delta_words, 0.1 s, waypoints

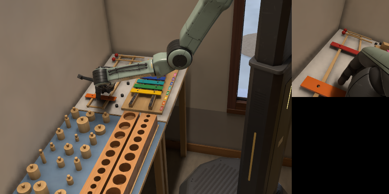R -305 1040 1438, -31 94 16, 32 -5 95, 17, tips 20 32 148, 20 83 149, 8 52 89, -13 49 79. Base. Camera 1814, -5 60 80, 100 8 0

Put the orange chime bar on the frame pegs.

R down 10 close 6t500506499i500494499m500500498r500500498 B501500500
